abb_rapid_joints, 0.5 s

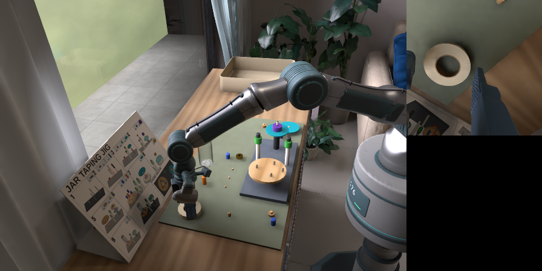R joints -5 61 57 8 63 -8, 748 96 47, -2 13 -99, -16 98 13, 87. Torso joints 228. Base. Camera 677 841 856, 1 -82 -57, -100 4 -8
MoveAbsJ [-5.1,60.8,57.3,8.4,62.7,-8.5], vmax, fine, tool0;
g_MoveTo 86.9;
Set_torso [228.2];
Set_base [0.0,0.0,0.0];

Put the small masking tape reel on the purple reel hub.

MoveAbsJ [-4.7,62.6,57.2,8.6,61.0,-9.1], vmax, fine, tool0;
